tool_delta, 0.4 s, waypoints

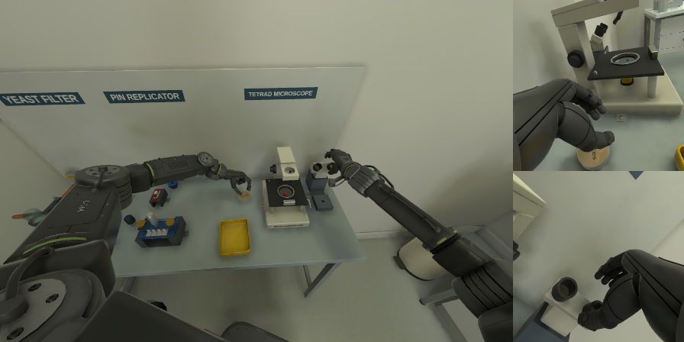R 288 447 514, -3 82 57, -5 -57 82, 52, tips 12 7 104, 18 71 106, 3 72 105, -10 73 102, -23 74 92. L -52 551 466, 36 87 -35, -83 13 -55, 25, tips 13 -20 105, 19 -58 105, 5 -58 105, -9 -34 55, -18 -33 50. Base. Camera 637, 0 69 73, 100 0 0

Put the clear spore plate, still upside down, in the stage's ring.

R500500500500500500501t500500500m500500500r500500500l500501500 L440511501525517447501t500500500i500501500r500500500l501500499 B500500500
